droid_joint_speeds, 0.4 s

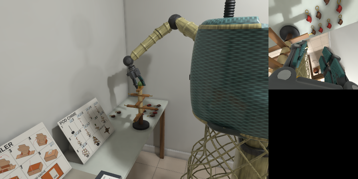R joints 119 44 32 98 118 75 65, 663 -385 303, -39 -11 -91, -46 -84 30, 49. Torso joints 812. Base. Camera 49 1016 803, 41 -85 -33, -91 -42 -4

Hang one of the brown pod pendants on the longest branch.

[-0.59, -0.20, 0.09, -0.61, -0.03, 0.18, -1.27, 0.56, 0.000, 0.000, 0.000, 0.000]
